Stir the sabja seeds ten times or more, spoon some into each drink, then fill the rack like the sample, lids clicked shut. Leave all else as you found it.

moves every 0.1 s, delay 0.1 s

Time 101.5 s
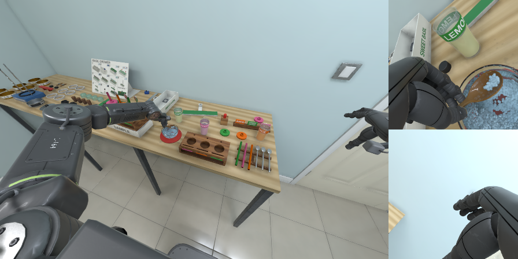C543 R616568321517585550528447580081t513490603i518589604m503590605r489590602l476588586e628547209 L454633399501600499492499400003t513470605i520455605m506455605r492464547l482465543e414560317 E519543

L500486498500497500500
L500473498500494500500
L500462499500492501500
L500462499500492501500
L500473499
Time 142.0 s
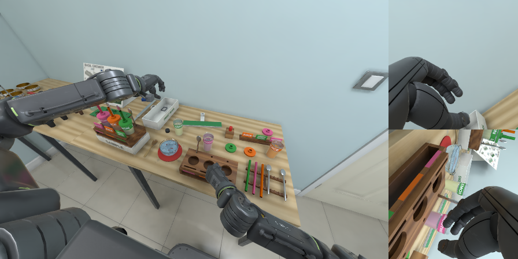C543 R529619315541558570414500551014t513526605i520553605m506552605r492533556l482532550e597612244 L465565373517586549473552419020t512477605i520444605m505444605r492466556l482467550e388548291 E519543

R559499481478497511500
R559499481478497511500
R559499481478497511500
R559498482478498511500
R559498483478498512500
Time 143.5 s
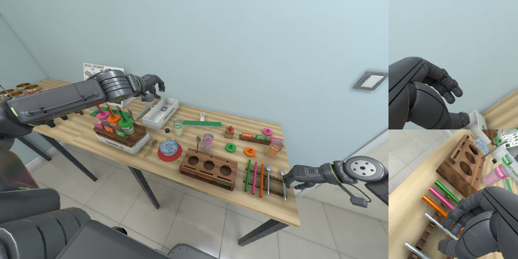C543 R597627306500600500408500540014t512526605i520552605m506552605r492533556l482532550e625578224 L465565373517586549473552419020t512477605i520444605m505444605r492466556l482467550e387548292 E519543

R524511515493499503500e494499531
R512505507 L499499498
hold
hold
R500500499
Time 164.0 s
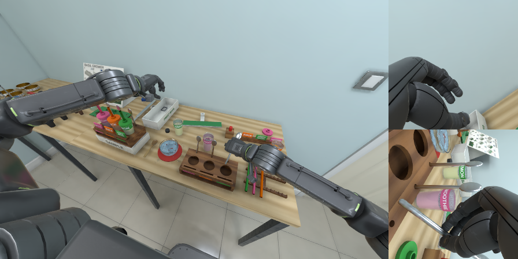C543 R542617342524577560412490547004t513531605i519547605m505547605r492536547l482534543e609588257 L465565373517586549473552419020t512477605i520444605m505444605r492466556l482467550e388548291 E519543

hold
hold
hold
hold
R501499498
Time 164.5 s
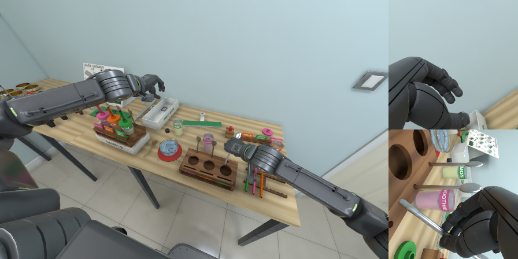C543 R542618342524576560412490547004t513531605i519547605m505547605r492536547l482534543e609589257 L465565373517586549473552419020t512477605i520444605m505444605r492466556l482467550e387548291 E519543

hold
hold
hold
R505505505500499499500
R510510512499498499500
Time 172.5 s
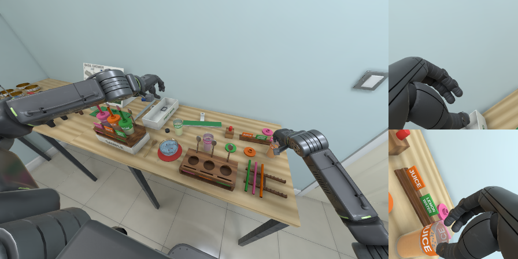C543 R599614350526595515501484599022t513522605i520557606m505557605r492534556l482533550e605600251 L465565373517586549473552419020t512477605i520444605m505444605r492466556l482467550e387548291 E519543

R542497523492515518500
R541497523493514518500
R538498521494513516500
R532498517495511514500
R521498511496508509500
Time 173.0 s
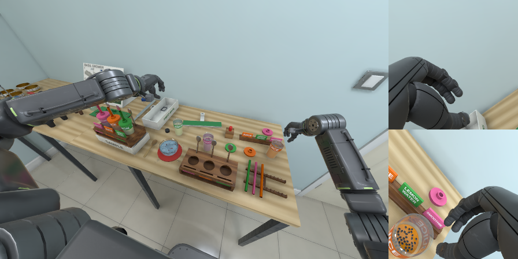C543 R613614358506600503521496598022t513522605i520557606m505557605r492534556l482533550e602593261 L465565373517586549473552419020t512477605i520444605m505444605r492466556l482467550e387548291 E519543

hold
hold
hold
hold
hold
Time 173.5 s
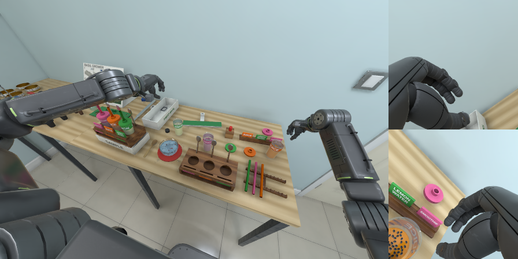C543 R617613360500600499526501597022t513522605i520557606m505557605r492534556l482533550e601589266 L465565373517586549473552419020t512477605i520444605m505444605r492466556l482467550e387548291 E519543

B503500500
B513499501
B527499501
R502502502500500500500 B537499501
B540499501
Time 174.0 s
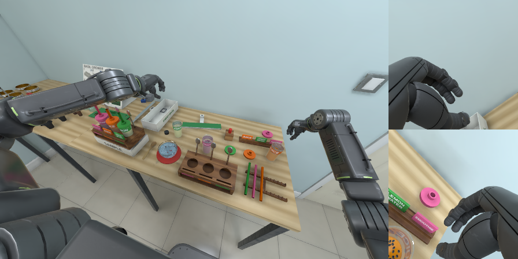C543 R617613361500600500526500597022t513522605i520557606m505557605r492534556l482533550e601589267 L465564374517585549473552419020t512477605i520444605m505444605r492466556l482467550e388548292 E519543

B537498501
B527499501
hold
hold
hold
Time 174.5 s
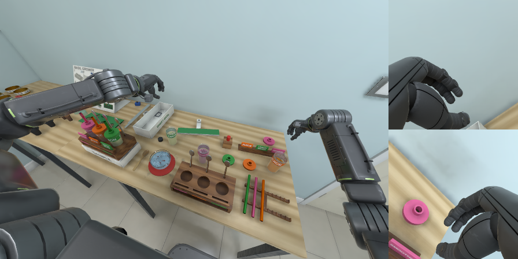C544 R616614359500600499526501597022t513522605i520557606m505557605r492534556l482533550e600589263 L464565371517586548473551418020t512477605i520444605m505444605r492466556l482467550e386548288 E519543

hold
hold
hold
hold
hold
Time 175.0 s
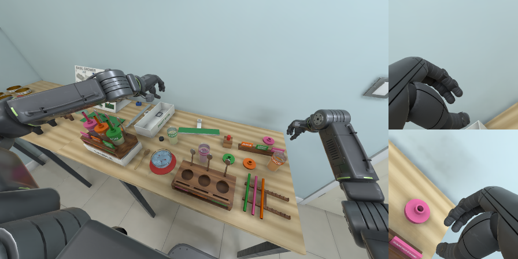C543 R617614360500600500526500597022t513522605i520557606m505557605r492534556l482533550e601589266 L465565373517586548473551418020t512477605i520444605m505444605r492466556l482467550e387548291 E519543

hold
hold
hold
hold
R500514499
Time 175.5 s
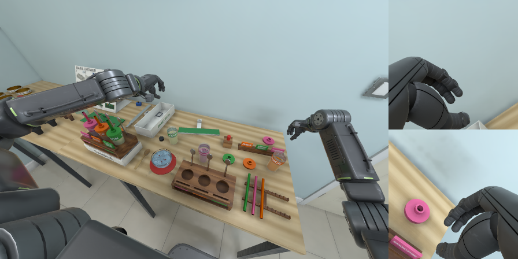C543 R617613360500600500526500597022t513522605i520557606m505557605r492534556l482533550e601589266 L465565373517586549473552419020t512477605i520444605m505444605r492466556l482467550e387548291 E519543

R500527499
R500537499
R501537500
R500526500
hold
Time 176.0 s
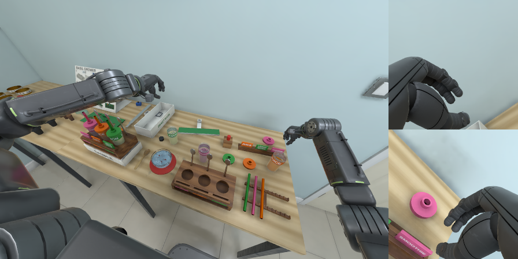C543 R617624361500600500526500597022t513522605i520557606m505557605r492534556l482533550e599592265 L465565373517586549473552419020t512477605i520444605m505444605r492466556l482467550e387548291 E519543

hold
hold
hold
hold
R496511499
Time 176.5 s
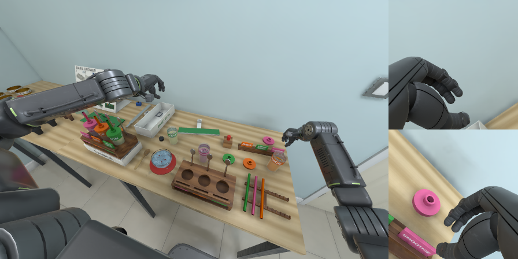C543 R617626361500600500526500597022t513522605i520557606m505557605r492534556l482533550e599593265 L465565373517586549473552419020t512477605i520444605m505444605r492466556l482467550e387548291 E519543

R492521499
R490530498
R492531498
R495530498
R498527499
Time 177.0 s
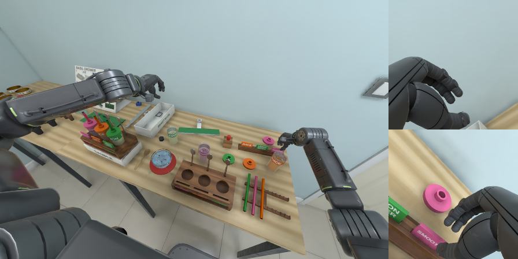C543 R614637361500600500526500597022t513522605i520557606m505557605r492534556l482533550e596597264 L465565373517586549473552419020t512477605i520444605m505444605r492466556l482467550e387548291 E519543

R499518499
hold
hold
Rt500505500i500496500m500497500
Rt500507500i500494500m500495500
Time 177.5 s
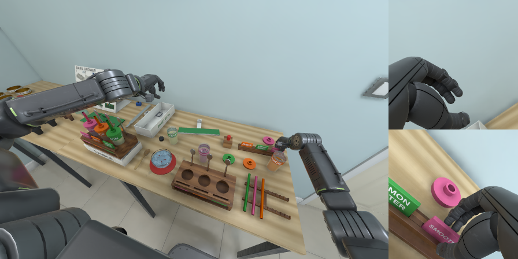C543 R614641361500600500526500597021t513523605i520556606m505556605r492534556l482533550e595598264 L465565373517586549473552419020t512477605i520444605m505444605r492466556l482467550e387548291 E519543

Rt500507500i500494500m500495500
Rt500506500i500494500m500494500
Rt500506500i500494500m500495500
Rt500506500i500494500m500494500
Rt500506500i500494500m500494500
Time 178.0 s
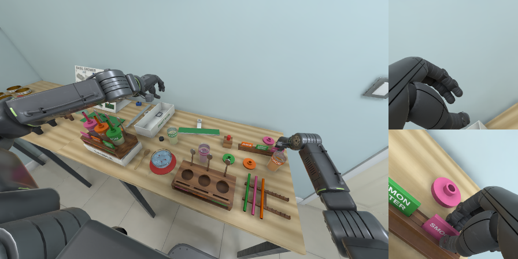C543 R614641361500600500526500597004t513531605i520547606m505548606r492534556l482533550e595598264 L465565373517586549473552419020t512477605i520444605m505444605r492466556l482467550e387548291 E519543

Rt500501499i500498499m500494499
Rt500507497i499496498m500498498r500500499
Rt501513495i499495498m499498498r500500498l500500498
Rt501514495i499495498r500500497
Rt501512496m499496498l501500498
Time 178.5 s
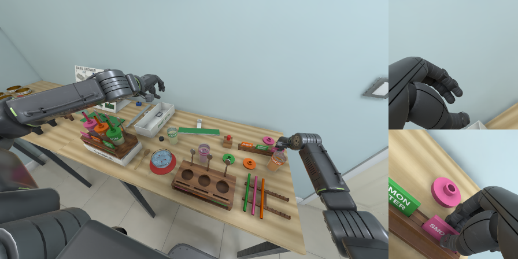C543 R614641361500600500526500597001t513533605i521546606m505546606r492534554l482533549e595598264 L465565373517586549473552419020t512477605i520444605m505444605r492466556l482467550e387548291 E519543

Ri498494498r500500498l501500498
Rr500500498
hold
Rr500500498l500500498
hold
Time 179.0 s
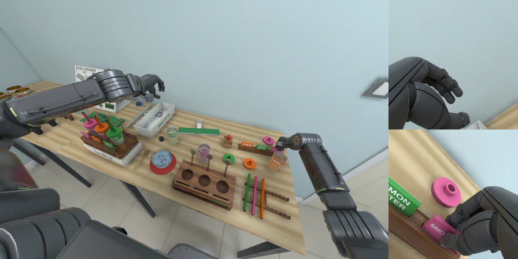C543 R614641361500600500526500597001t512533605i520546606m505546605r492534551l483533546e595598264 L465565373517586549473552419020t512477605i520444605m505444605r492466556l482467550e387548291 E519543

Rr499500498l500500498
hold
Rr500501498l500501498
hold
E492500
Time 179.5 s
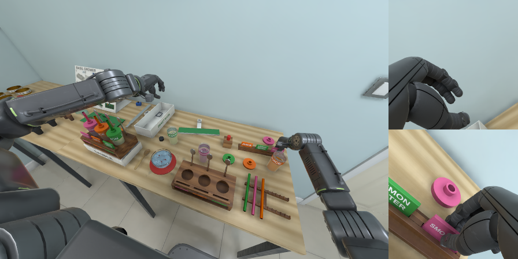C543 R614641361500600500526500597001t512533605i520546606m505546605r492534548l482534544e595598264 L465565373517586549473552419020t512477605i520444605m505444605r492466556l482467550e387548291 E519543

E469500
Ri499493498r499501499l500501500 E442500
E426500
E432500
hold
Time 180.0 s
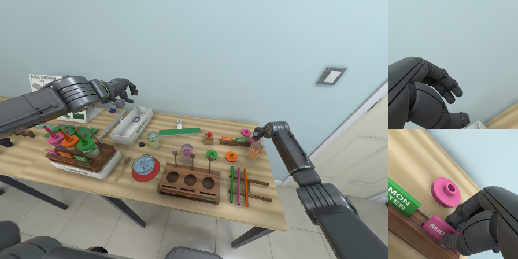C543 R582641382500600500504500600001t512533605i521545606m505546605r491535547l482535543e585598284 L434565361506586551492552415020t512477605i520444605m505444605r492466556l482467550e377548265 E507543

hold
hold
hold
hold
hold
